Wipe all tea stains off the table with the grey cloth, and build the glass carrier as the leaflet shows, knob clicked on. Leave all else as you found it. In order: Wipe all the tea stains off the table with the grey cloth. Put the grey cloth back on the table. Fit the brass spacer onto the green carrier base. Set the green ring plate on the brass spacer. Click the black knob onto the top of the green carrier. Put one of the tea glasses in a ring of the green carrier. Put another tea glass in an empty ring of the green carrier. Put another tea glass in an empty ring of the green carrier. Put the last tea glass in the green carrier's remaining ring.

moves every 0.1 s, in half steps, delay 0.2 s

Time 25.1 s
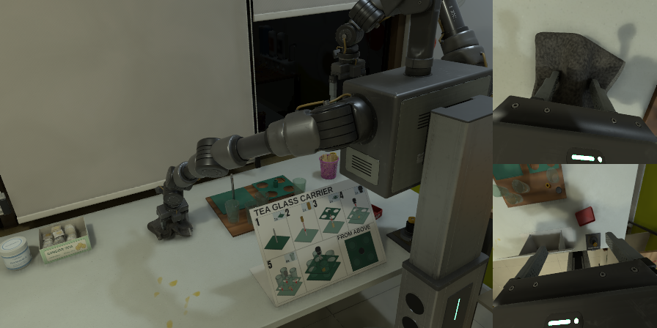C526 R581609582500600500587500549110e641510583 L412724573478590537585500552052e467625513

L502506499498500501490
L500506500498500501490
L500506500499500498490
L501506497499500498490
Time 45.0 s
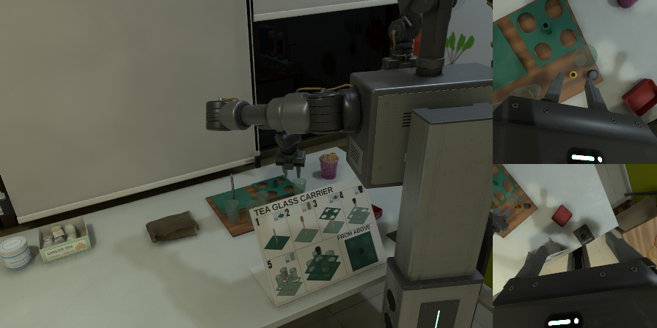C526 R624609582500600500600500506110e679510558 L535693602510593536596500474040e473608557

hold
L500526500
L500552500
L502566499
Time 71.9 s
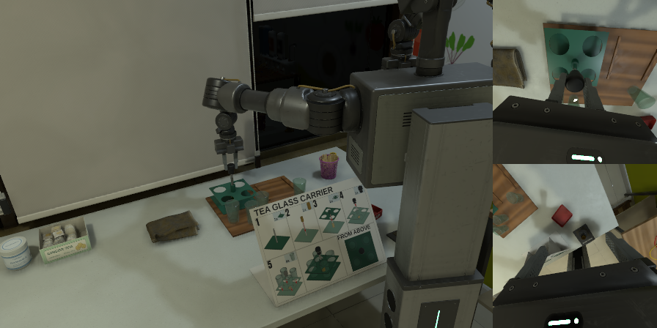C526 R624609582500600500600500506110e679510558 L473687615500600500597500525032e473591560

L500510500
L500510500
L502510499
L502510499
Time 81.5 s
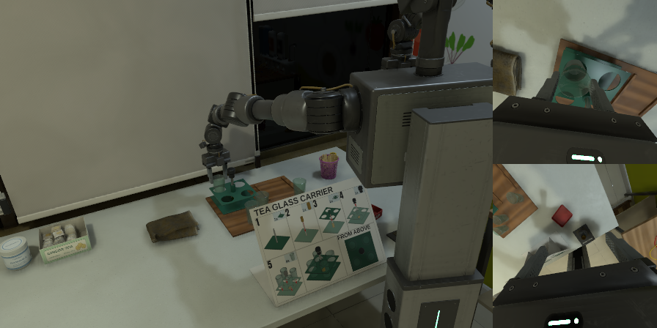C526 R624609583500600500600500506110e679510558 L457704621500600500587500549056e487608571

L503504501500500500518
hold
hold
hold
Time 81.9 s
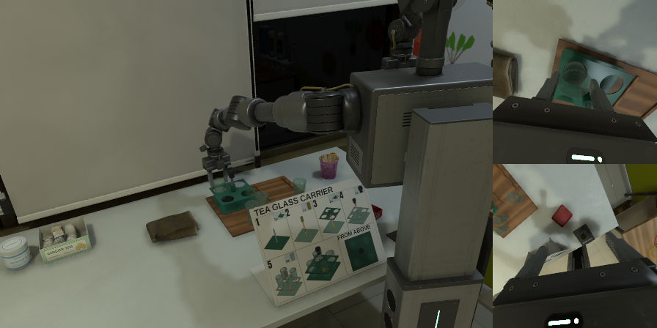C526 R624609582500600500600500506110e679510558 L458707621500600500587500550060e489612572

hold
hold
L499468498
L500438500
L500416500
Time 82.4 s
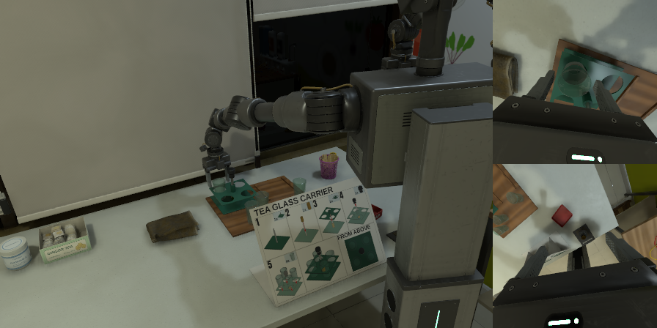C526 R624609582500600500600500506110e679510558 L458707621500600500587500550074e490612572

L505412497500500500504
L519414496
L538426496
L569456494e474458476
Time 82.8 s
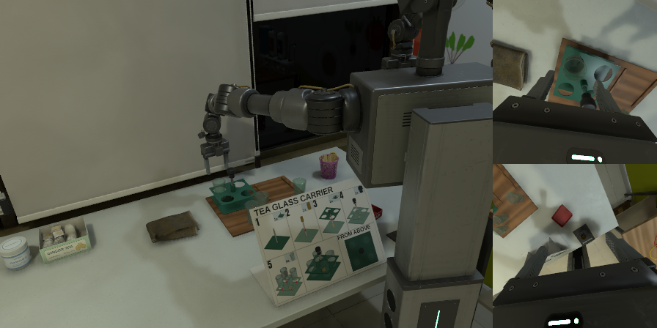C526 R624609582500600500600500506110e679510558 L458689621500600501587500550074e481599568

L595488491
L609508489
L609514489
L607518490
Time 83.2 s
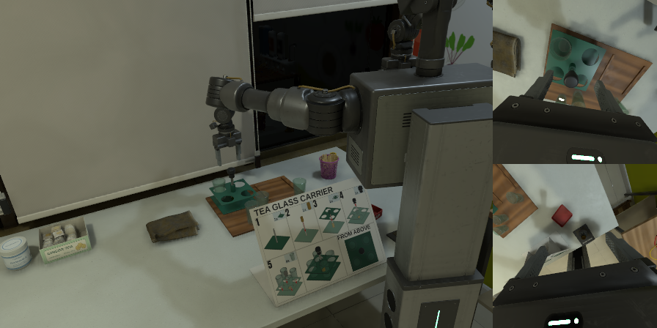C526 R624609582500600500600500506110e679510558 L474682620499600501587500550078e476591563

L607520490
L610520490
L611518489
L609516489e536510538
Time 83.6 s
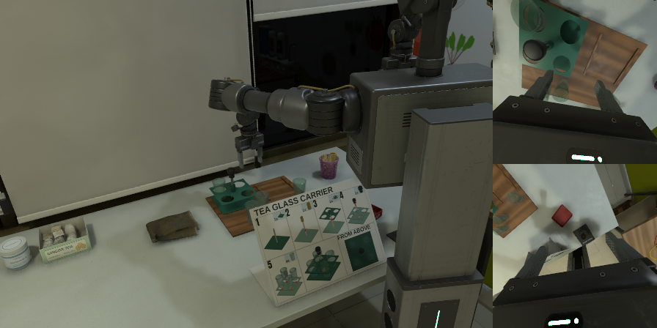C526 R624609582500600500600500506110e679510558 L496686618499600501587500550078e477593564

L609518489
L607518490
L605518491
L604522492
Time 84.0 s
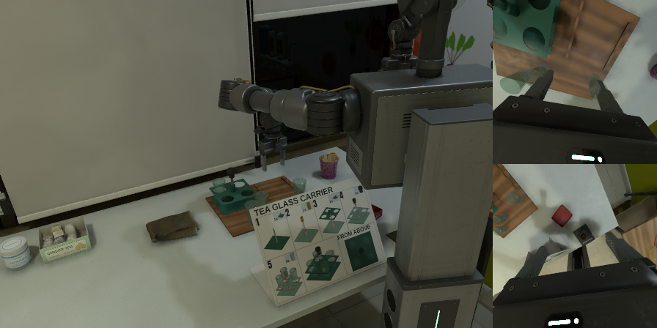C526 R624609582500600500600500506110e679510557 L520690616499600501587500550078e484596571

L595532491
L568542493
L534548496
L509534499
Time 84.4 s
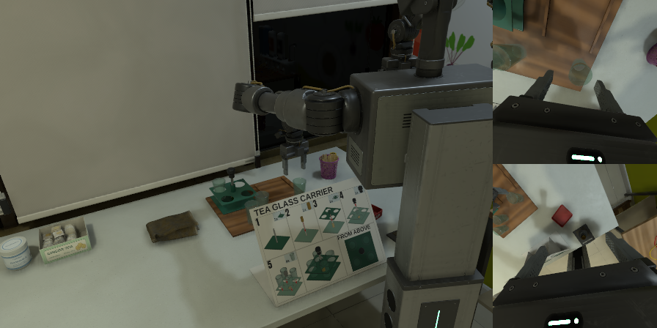C526 R624609582500600500600500506110e679510557 L540695614500600500587500550078e496601579

hold
L500500500500502500500
hold
hold
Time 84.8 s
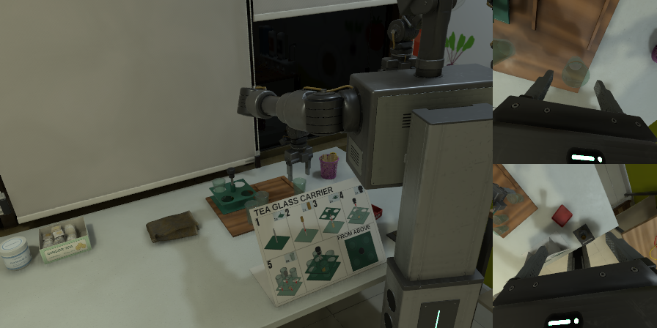C526 R624609583500600500600500506110e679510557 L543701614500600500587500550078e499606581

hold
hold
hold
L502518499
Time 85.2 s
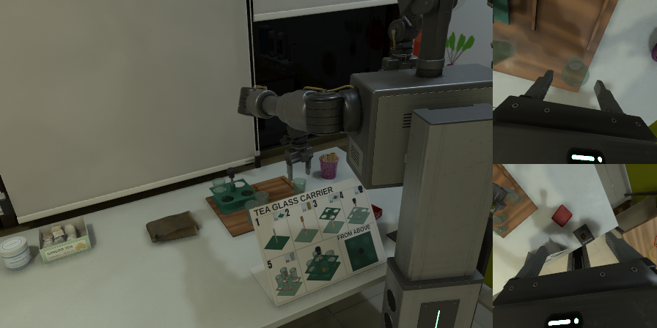C526 R625609582500600500600500506110e679510557 L543701614500600500587500549078e500606581

L503534501
L503540501499500498500
L501534502
L500522500
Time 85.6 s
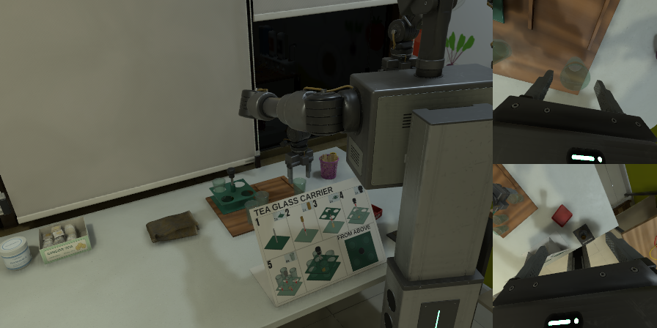C526 R624609582500600500600500506110e679510557 L543705614500600500587500549078e501608581

hold
hold
L502500499500498500473
L500500500
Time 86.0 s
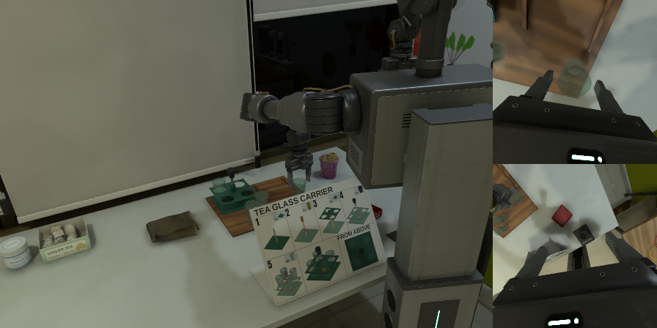C526 R624609582500600500600500506110e679510557 L543709614500600500587500549078e501611581

L500500500500500500500
hold
hold
hold
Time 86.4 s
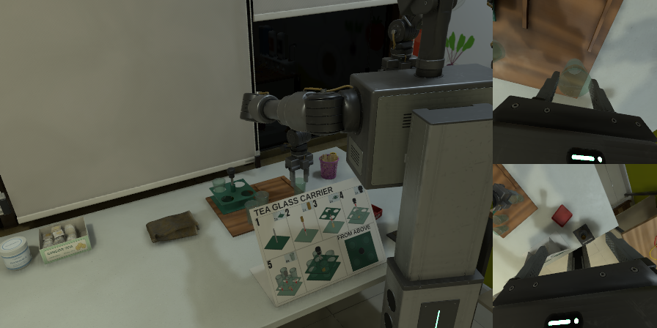C526 R624609583500600500600500506110e679510557 L543709614500600500587500549056e501611581

L500500500500500500494
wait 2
L494472502e494476502
L483448504500502500500
L455448512500506500500
L424466516498510501500
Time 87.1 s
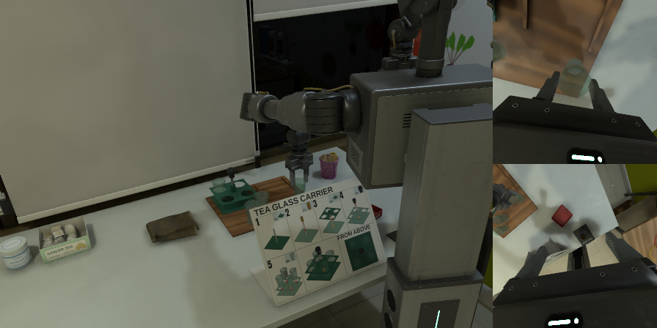C526 R624609583500600500600500506110e679510557 L543708614500600500587500549056e501610581

L407476523500510500500
L403480525500510500500
L403482525500510500500
L408480524501512502500
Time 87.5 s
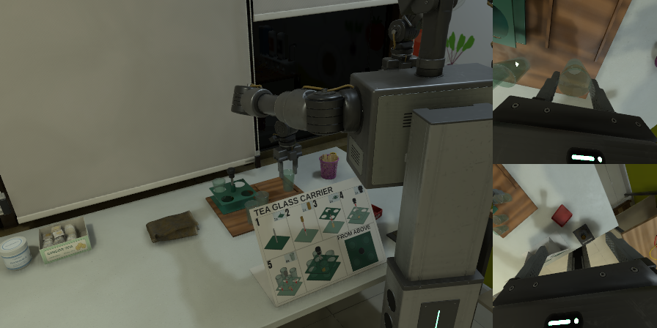C526 R625609582500600500600500506110e679510558 L529699617500600500590500544056e493603577

L408480524501512502500
L407480523501510502500
L405480524501510502500e488482493
L403480525500510500500e497480499
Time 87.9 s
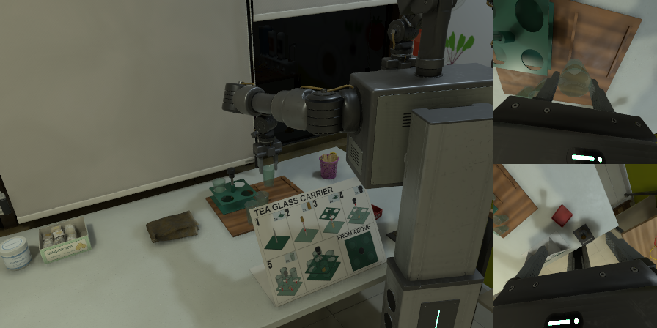C526 R624609582500600500600500506110e679510557 L509695623500600500593500536056e487599573

L403480525500512500500
L411484522501510502500
L434500516501508502500
L457516512501506502500
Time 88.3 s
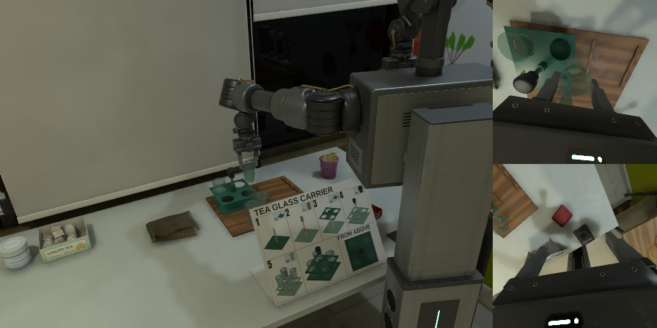C526 R624609582500600500600500506110e679510558 L488691628501600500596500529056e486595572

L482516505
L494506502
hold
hold
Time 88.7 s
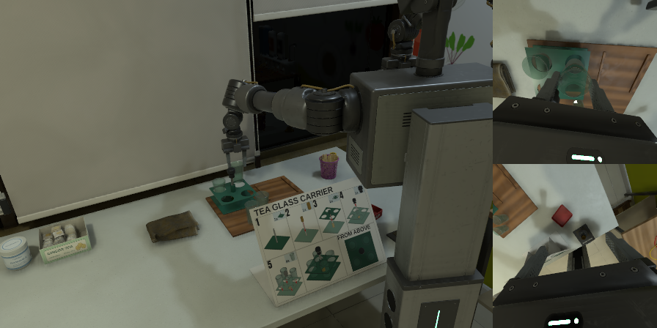C526 R624609583500600500600500506110e679510558 L478693630500600500597500525056e489598575

hold
hold
L502522499
L502544499499500498500
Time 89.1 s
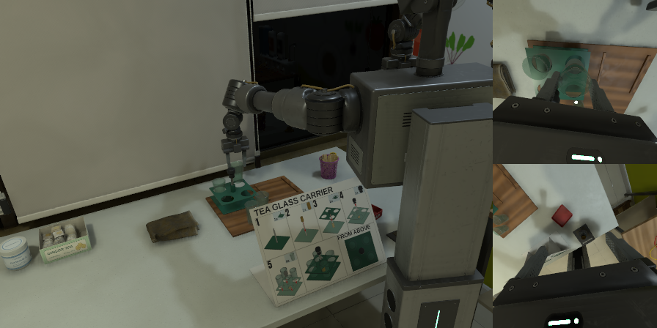C526 R624609582500600500600500506110e679510558 L478693630500600500597500525056e489598575

L502554499
L500550500
L502540499
L502528499
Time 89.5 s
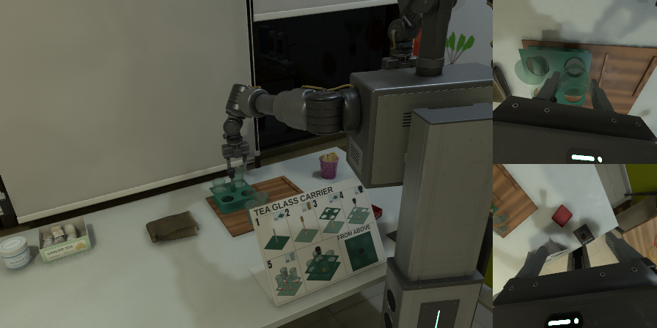C526 R624609582500600500600500506110e679510558 L478701630501600500597500525056e492604576

L502514499
L500504500500500500518
hold
hold
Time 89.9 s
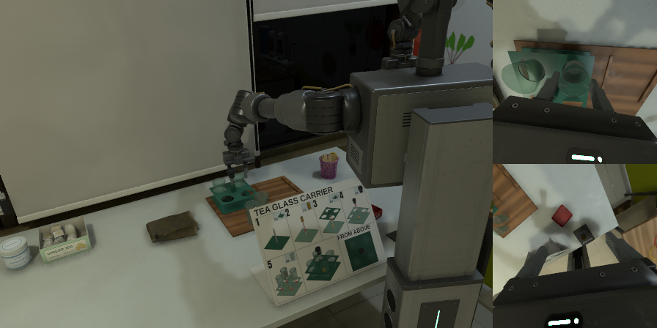C526 R624609582500600500600500506110e679510558 L478707630500600500597500525056e494609577

hold
hold
hold
hold
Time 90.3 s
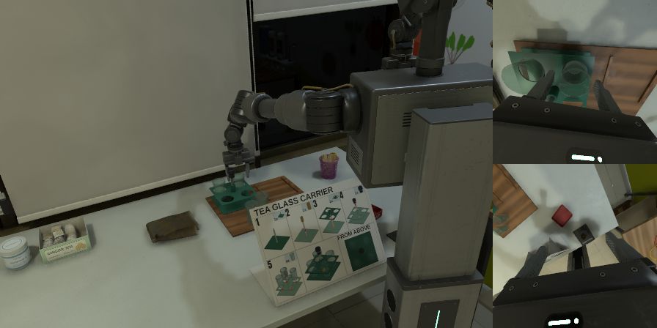C526 R624609582500600500600500506110e679510558 L478707630500600500597500525074e495609577

hold
L500472500
L502440499
L502420499
L502414496500500500504
L503416486
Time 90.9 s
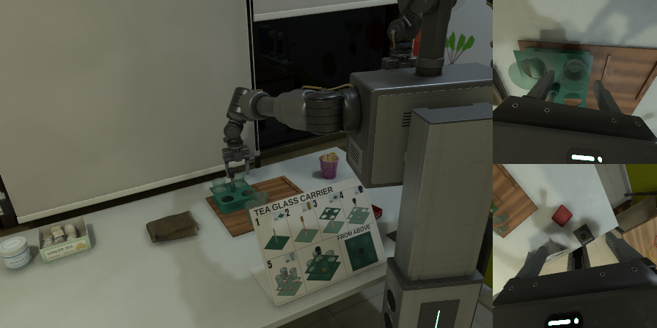C526 R624609583500600500600500506110e679510558 L478702630500600500597500525074e492604576

L507426471
L515456441
L521488413
L523512399e431496424
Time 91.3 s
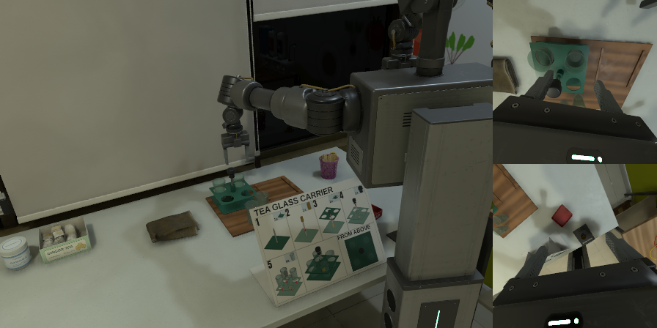C526 R625609583500600500600500506110e679510558 L479684627500600500597500525078e483592570

L524522401e443504430
L526526400e453510431
L527524402e457510437
L527524402
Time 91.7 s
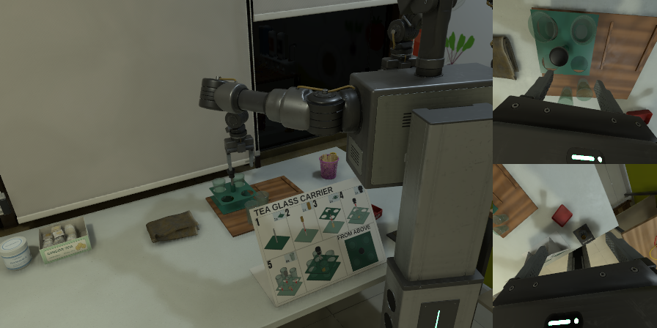C526 R624609582500600500600500506110e679510558 L484685608500600500597500525078e469590555

L524526401500500500500
L522532405
L521540410
L515546441
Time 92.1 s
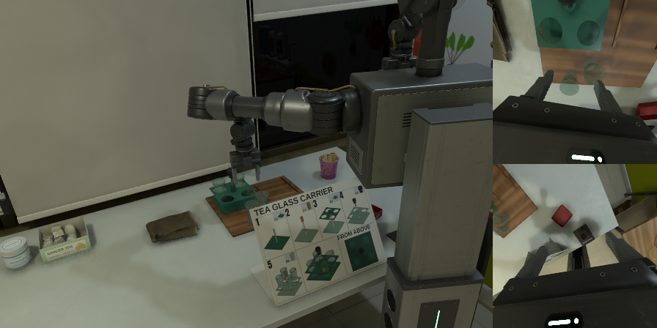C526 R624609583500600500600500506110e679510558 L489690587500600500597500525078e461593541

L507548471
L503532493
hold
hold
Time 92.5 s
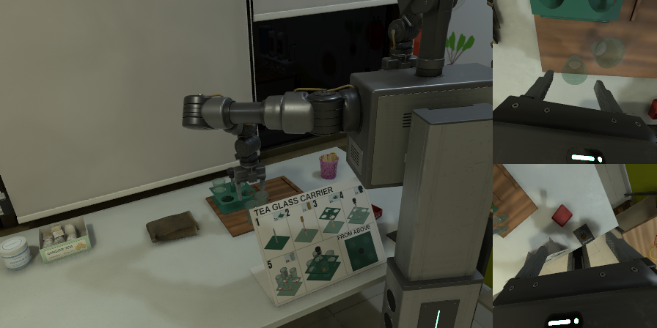C526 R624609582500600500600500506110e679510558 L492699574500600500597500525078e459597535

hold
hold
L500500500
hold
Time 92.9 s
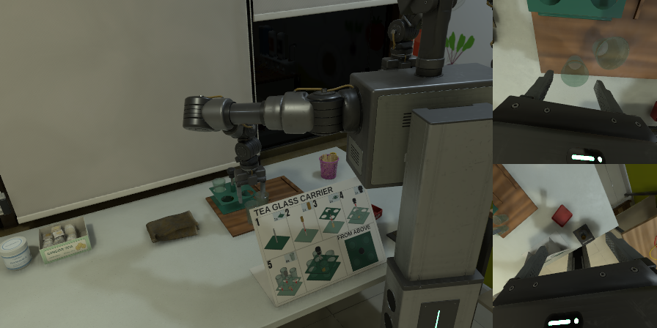C526 R624609582500600500600500506110e679510558 L493701574500600500597500525078e459598535

hold
L500518500
L500534500
L500540500e507512514
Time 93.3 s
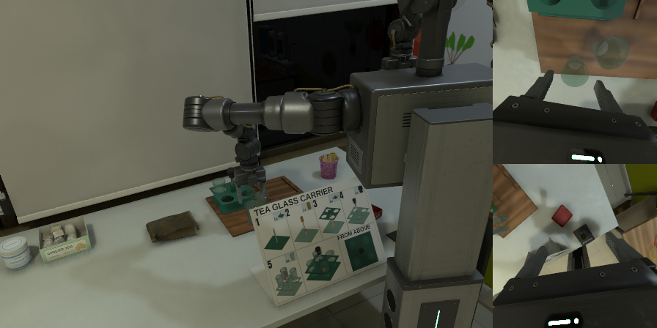C526 R624609583500600500600500506110e679510558 L492701574500600500597500525078e459598535

L498534501
L500520500
hold
hold
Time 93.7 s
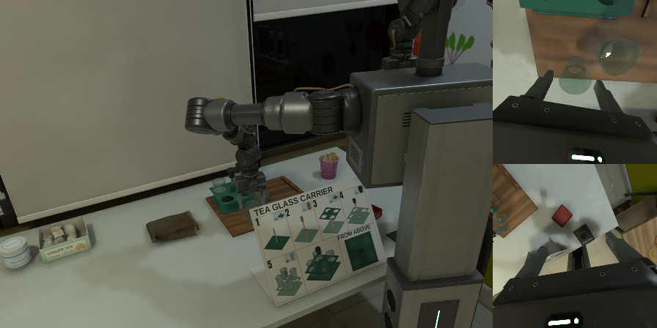C526 R624609582500600500600500506110e679510558 L492708574500600500597500525078e460601538

L500498500500500500473
hold
hold
hold
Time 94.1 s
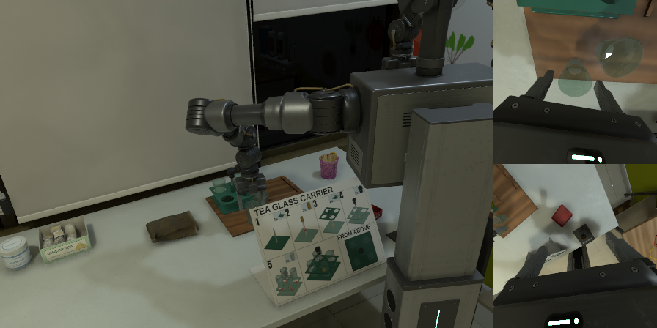C526 R624609582500600500600500506110e679510558 L492709574500600500597500525078e460601538

hold
hold
L500500500500500500493
L500500500500500500504
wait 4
L499470503
L493440507
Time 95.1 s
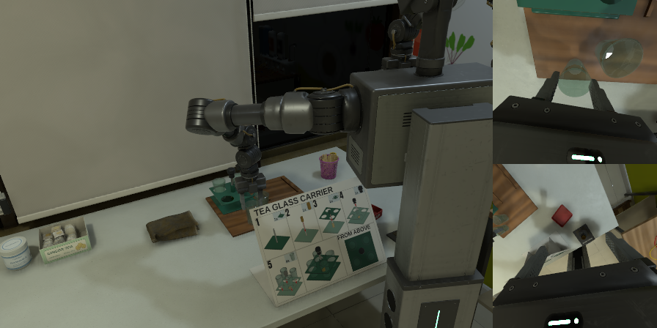C526 R624609582500600500600500506110e679510558 L492709574500600500597500525057e461601538

L475432527
L453444549
L437458567
L430470575500500500500
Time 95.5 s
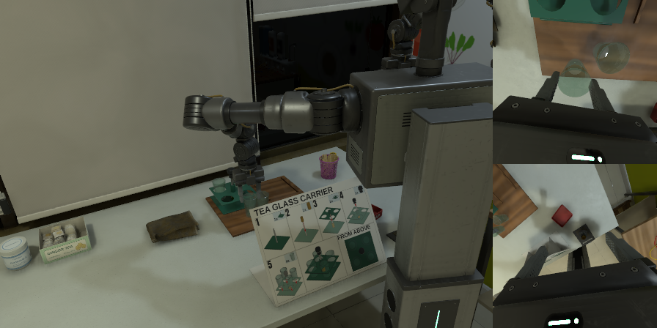C526 R624609583500600500600500506110e679510558 L491701575500600500597500525057e459597536

L426474580
L430478575
L445494557503500501500
L464512539
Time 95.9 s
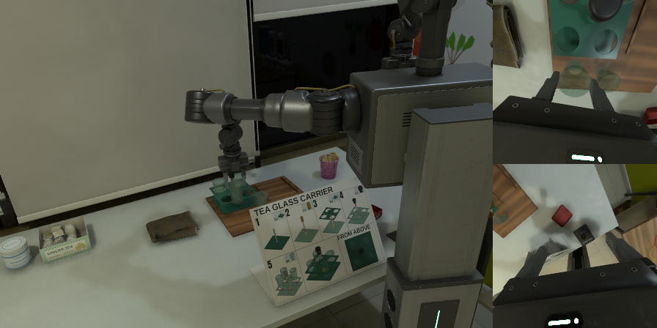C526 R624609583500600500600500506110e679510558 L475692591501600500597500525057e461594540

L482514520
Le503496512
hold
hold
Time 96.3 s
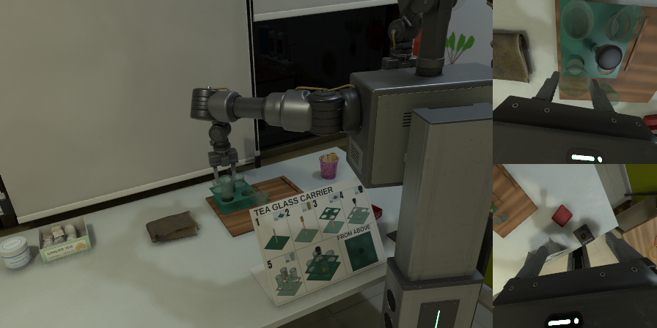C526 R624609582500600500600500506110e679510558 L467693600501600500597499525057e464595546

hold
hold
hold
L502522499
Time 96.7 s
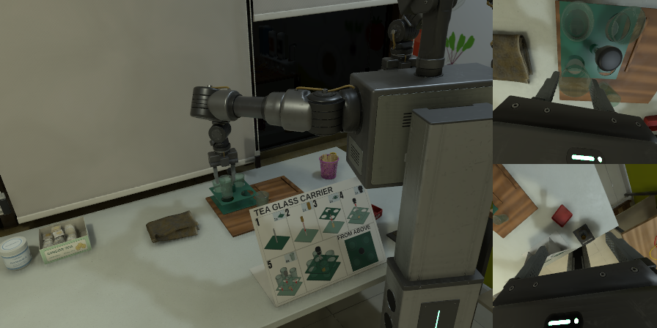C526 R624609582500600500600500506110e679510558 L467693600500600501597499525057e464594547

L502544499498500501500
L502552499
L500548500
L502538499
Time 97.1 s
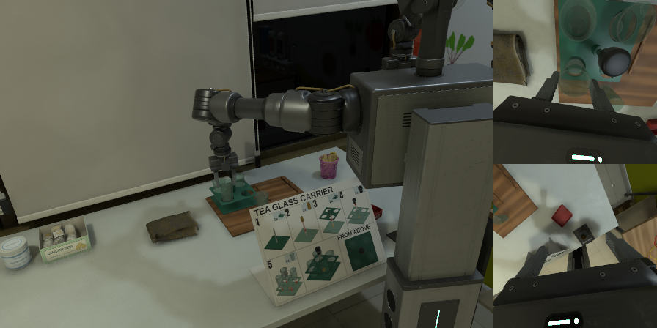C526 R624609582500600500600500506110e679510558 L467699600500600500597500525057e465596548

L502528499
L502514499
L500504500500500500517
hold
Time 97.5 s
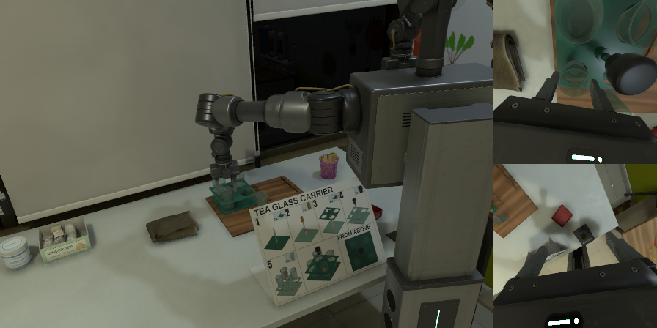C526 R624609582500600500600500506110e679510558 L467707600500600500597500525057e467601550

hold
hold
hold
hold
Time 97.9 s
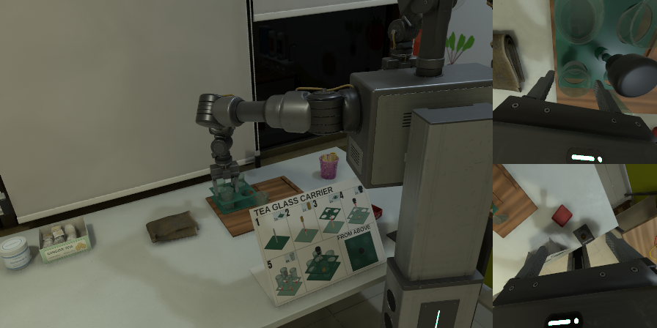C526 R624609583500600500600500506110e679510558 L467707600500600500597500525074e467602551

L502470499
L508442497500498500504
L533440492500492500500
L562458482500486500500
L586484477500482500500
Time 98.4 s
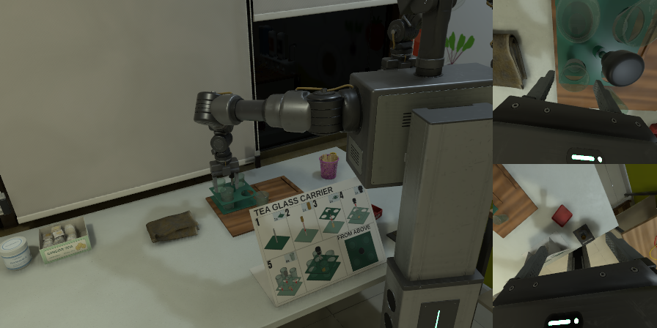C526 R624609583500600500600500506110e679510558 L468701600500600500597500525074e466598549

L596508473500480500500
L602518472500480500500e510510515
L596518473500480500500e516512523
L584516477499482498500e517514525
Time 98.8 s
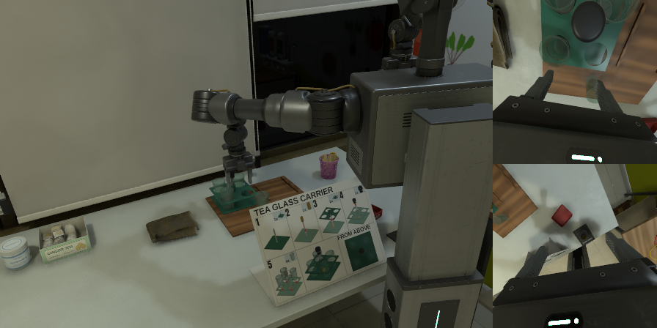C526 R624609582500600500600500506110e679510558 L481696597500600500594500535078e465597547

L562512482499488498500e515512521
L535506491500494500500
hold
hold
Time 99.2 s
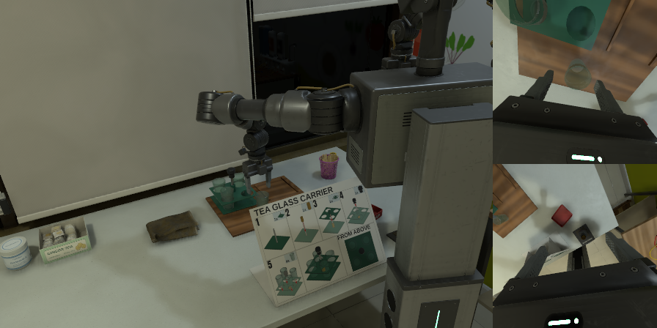C526 R625610582500600500600500506110e679510558 L501700591500600500588500548078e468599552

hold
hold
hold
L500516500499498498500
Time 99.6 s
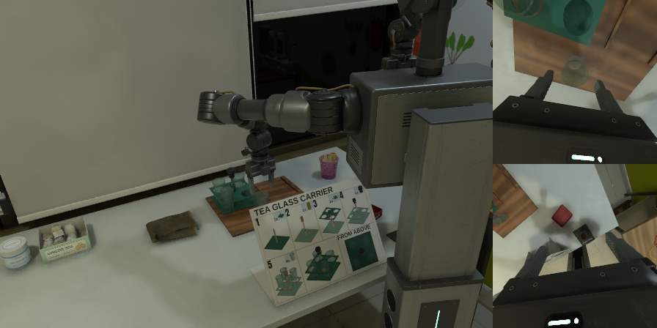C526 R624609582500600500600500506110e679510558 L503701591499600500587500549078e468600552

L499534498
L499542498
L498534501
L500520500
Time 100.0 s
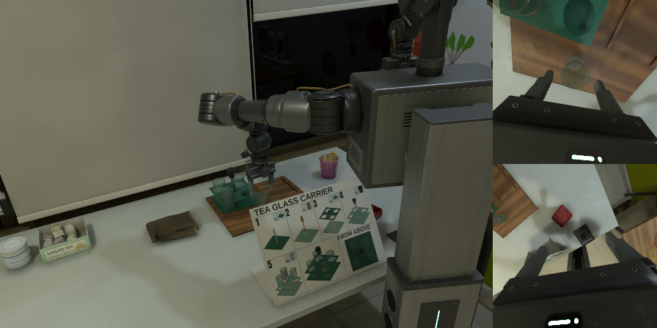C526 R625609582500600500600500506110e679510558 L503704591500600500587500550078e469602553

hold
L502500499
L502500499500500500473
L500500500
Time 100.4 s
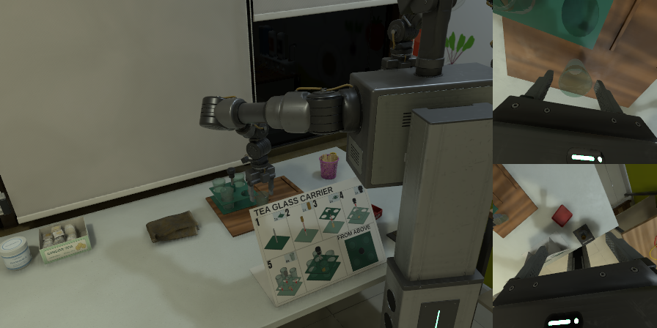C526 R624609583500600500600500506110e679510558 L502709591500600500587500550078e469604553

hold
hold
hold
hold
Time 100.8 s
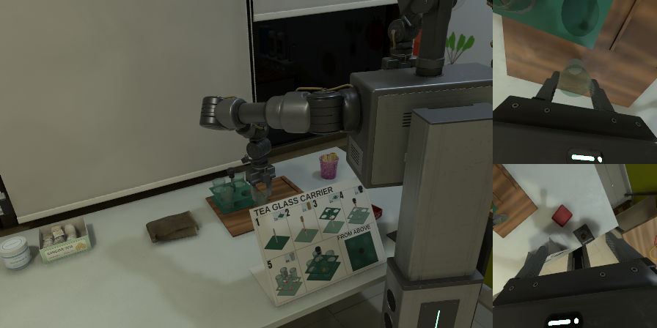C526 R624609582500600500600500506110e679510558 L502709591500600500587500550056e470604553

L500500500500500500494
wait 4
L500474500
L500448500
L495432506500498500500
L488430518500492500500
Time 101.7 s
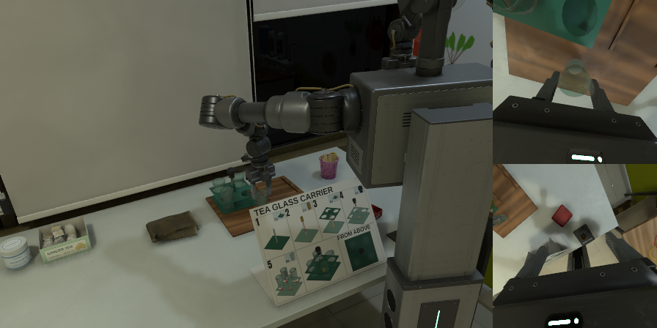C526 R624609583500600500600500506110e679510558 L502706591500600500587500550056e469604553

L471442539500484500500
L455458558500478500500
L447474568500474500500e512482518
L448484569501474502500e519486528
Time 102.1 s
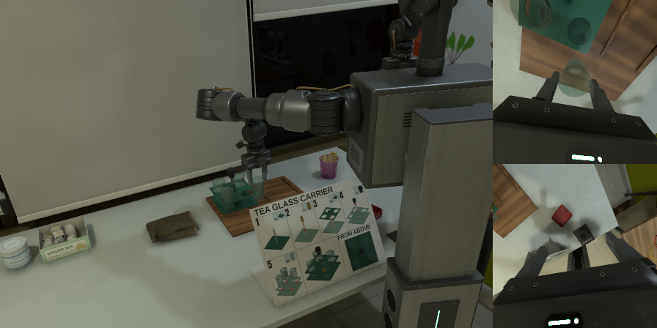C526 R625609582500600500600500506110e679510558 L499694595500600500584500555056e467597551

L462504550501482502500
L479518529501488502500
L489516512
hold
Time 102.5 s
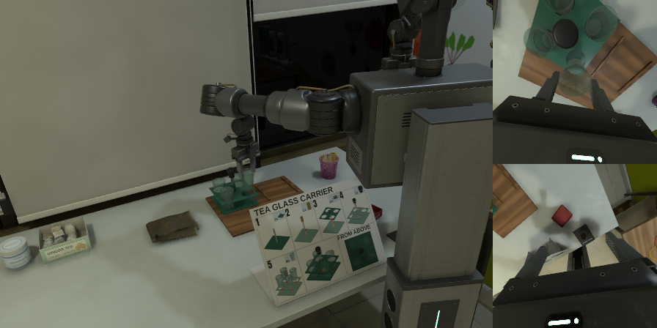C526 R624609583500600500600500506110e679510558 L488692608500600500573500569056e471595556

hold
hold
hold
L501522502
L498544501
